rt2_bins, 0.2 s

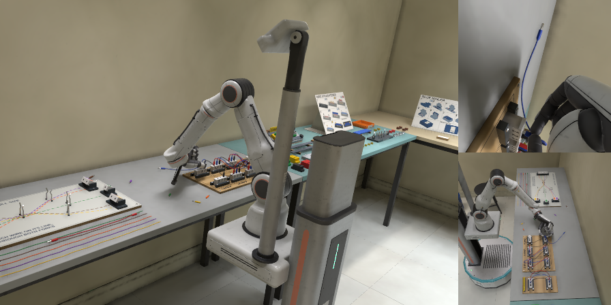R 596 -199 67, -19 -91 -36, 98 -20 -1, 0, tips 23 56 155, 26 76 157, 9 64 89, -14 61 80, -31 59 72. Base. Camera -767 1263 785, 61 -73 -31, -74 -66 12

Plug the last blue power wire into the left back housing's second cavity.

0 128 128 126 128 128 128 255 128 130 127 128 127 127 128 128 128 128 128 128 128 128 128 128 128 128
